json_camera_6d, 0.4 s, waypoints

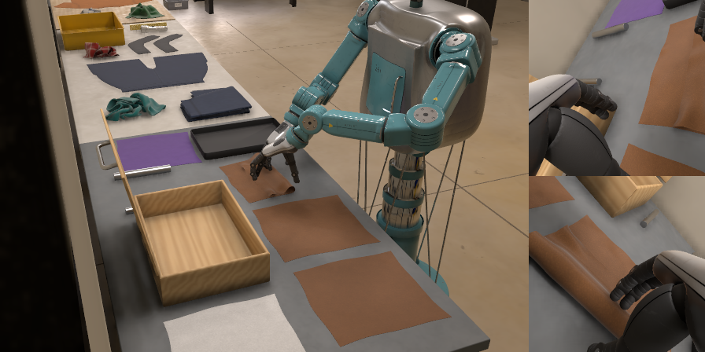R 45 -39 1825, -1 88 48, -87 23 -44, 54, tips 15 13 124, 21 81 125, 4 82 125. L 33 3 1615, 0 87 49, 97 12 -22, 96, tips 15 12 123, 21 -106 124, 5 -106 125. Base. Camera 1736, 0 -87 -48
{"right": {"position": [0.045, -0.039, 1.825], "rotation": [0.492, 0.419, -0.763, -0.871, 0.228, -0.436], "gripper": 0.054, "thumb": [0.015, 0.013, 0.124], "index": [0.021, 0.081, 0.125], "middle": [0.004, 0.082, 0.125]}, "left": {"position": [0.033, 0.003, 1.615], "rotation": [0.251, -0.472, 0.845, 0.968, 0.120, -0.220], "gripper": 0.096, "thumb": [0.015, 0.012, 0.123], "index": [0.021, -0.106, 0.124], "middle": [0.005, -0.106, 0.125]}, "base": [0.000, 0.000, 0.000]}

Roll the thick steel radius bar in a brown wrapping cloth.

{"right": {"position": [0.049, -0.039, 1.828], "rotation": [0.491, 0.420, -0.763, -0.871, 0.235, -0.431], "gripper": 0.050, "thumb": [0.015, 0.013, 0.124], "index": [0.022, 0.080, 0.126], "middle": [0.004, 0.077, 0.125]}, "left": {"position": [0.033, 0.002, 1.615], "rotation": [0.251, -0.472, 0.845, 0.968, 0.120, -0.220], "gripper": 0.096, "thumb": [0.015, 0.013, 0.123], "index": [0.021, -0.106, 0.124], "middle": [0.004, -0.106, 0.125]}, "base": [0.000, 0.000, 0.000]}
